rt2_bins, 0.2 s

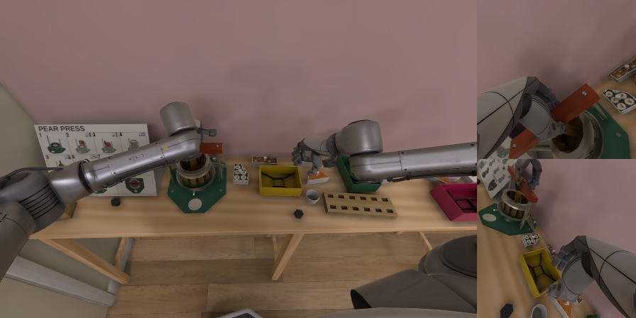R 508 -350 1057, -1 0 -100, 96 28 0, 39, tips 14 23 134, 25 78 136, 7 78 135, -11 79 131. L 687 -18 1062, 1 6 -100, -97 26 1, 29, tips 15 -29 134, 25 -74 135, 6 -74 135, -11 -74 131. Base. Head -15 48. Camera 133 -23 1598, 64 -17 -75, -26 -97 0

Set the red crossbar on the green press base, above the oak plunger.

0 128 128 128 128 128 128 159 128 128 128 128 128 128 128 128 128 128 128 128 128 128 125 128 128 128 219 128 128 128 128 128 128 128 128 128 128 128 128 128 128 128 128 128
